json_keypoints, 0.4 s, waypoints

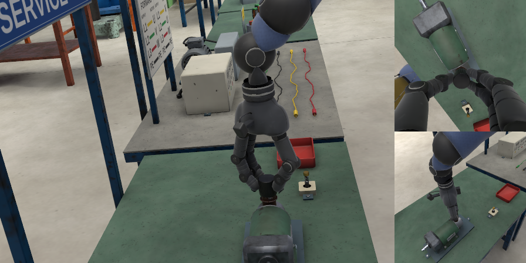R 805 44 151, 0 -1 -100, 85 -53 0, 24, tips 0 -23 176, 15 23 178, -15 24 178. Base. Camera 733 1033 667, 18 -91 -37, -98 -14 -14
{"arm": {"points": [805.6, 44.7, 270.9, 786.6, 55.8, 150.8, 824.3, 32.4, 150.9], "thumb": [0.0, -23.5, 176.0], "index": [15.2, 22.6, 178.1], "middle": [-15.2, 24.0, 178.3]}, "base": [0.0, 0.0, 0.000]}

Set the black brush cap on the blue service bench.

{"arm": {"points": [804.1, 43.1, 275.1, 789.4, 43.5, 155.1, 818.8, 41.7, 155.1], "thumb": [0.0, 1.2, 165.1], "index": [15.2, 1.8, 170.6], "middle": [-15.2, 3.2, 170.8]}, "base": [0.1, 0.0, 0.000]}
